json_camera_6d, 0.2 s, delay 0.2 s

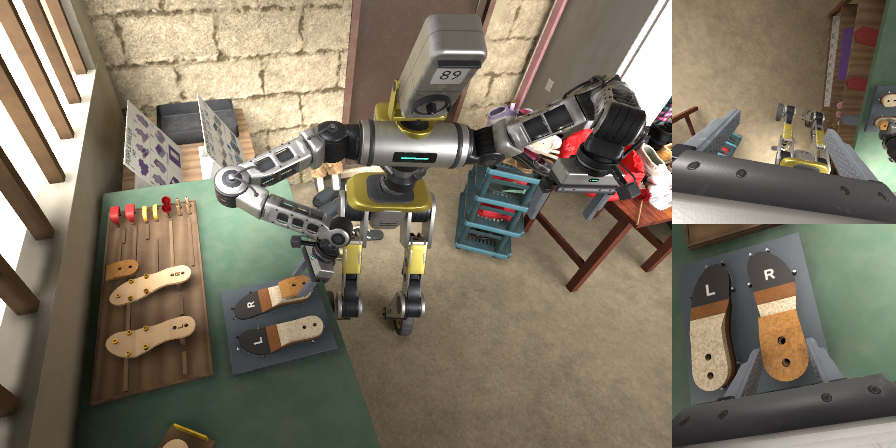R -98 162 1125, -52 68 51, -30 -71 64, 57. L 460 -24 833, -7 69 72, -100 -2 -7, 110. Base. Camera 1787, 6 -69 -72
{"right": {"position": [-0.098, 0.162, 1.125], "rotation": [-0.801, -0.182, -0.570, -0.296, -0.708, 0.642], "gripper": 0.057}, "left": {"position": [0.460, -0.024, 0.833], "rotation": [0.039, 0.726, -0.686, -0.997, -0.017, -0.074], "gripper": 0.110}, "base": [0.000, 0.000, 0.000]}

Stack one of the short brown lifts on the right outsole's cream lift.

{"right": {"position": [-0.098, 0.165, 1.128], "rotation": [-0.803, -0.180, -0.569, -0.296, -0.707, 0.642], "gripper": 0.051}, "left": {"position": [0.460, -0.024, 0.833], "rotation": [0.039, 0.726, -0.686, -0.997, -0.017, -0.074], "gripper": 0.110}, "base": [0.000, 0.000, 0.000]}
